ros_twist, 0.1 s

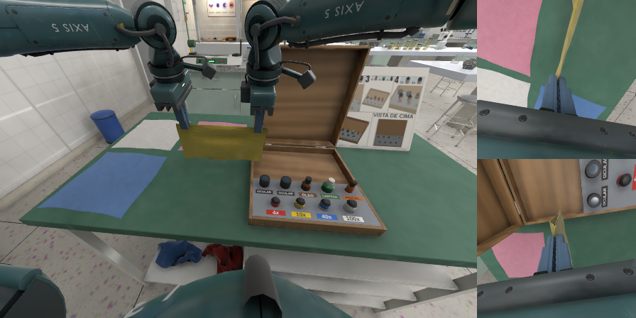R 491 -7 977, 18 0 -98, -98 -2 -18, 2. L 491 192 977, 17 2 -99, -99 -1 -17, 2. Base. Head 6 40. Camera 114 8 1182, 76 8 -64, 10 -100 0

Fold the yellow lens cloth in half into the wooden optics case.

right_twist: {linear: {x: 0.047, y: -0.131, z: 0.013}, angular: {x: 0.03, y: -0.11, z: 0.00}}
right_gripper: {position: 0.004}
left_twist: {linear: {x: 0.052, y: -0.128, z: 0.014}, angular: {x: 0.00, y: -0.05, z: -0.02}}
left_gripper: {position: 0.005}
cmd_vel: {linear: {x: 0.000, y: 0.000}, angular: {z: 0.00}}
head: {pan: 0.00, tilt: 0.00}
